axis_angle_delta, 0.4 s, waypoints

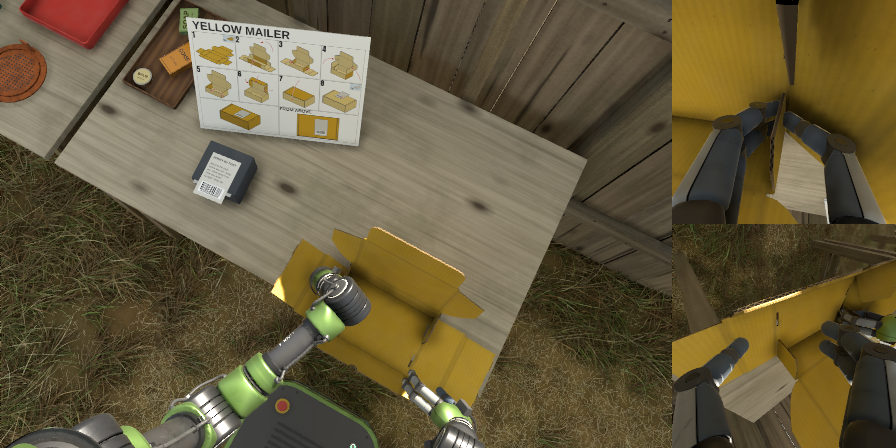R 398 -158 931, 35 56 -75, -11 82 56, 79, tips 0 -49 146, 12 48 147, -12 47 147. L 512 117 878, 22 -13 -97, 6 99 -12, 0, tips 0 5 143, 12 -9 147, -12 -8 147. Base. Camera 324 33 2179, 23 12 -96, 48 -88 0

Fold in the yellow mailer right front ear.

right position: -2.9 0.4 -1.8; rotation: 0.38 0.24 -0.89 29.5; gripper: 7.9; thumb: 0.0 0.0 0.0; index: 0.0 0.0 0.0; middle: 0.0 0.0 0.0
left position: 0.0 0.0 -1.4; rotation: 0.98 0.17 0.07 0.1; thumb: 0.0 -2.0 -1.2; index: 0.0 2.0 -1.0; middle: 0.0 2.2 -1.1
base: 0.0 0.0 0.0
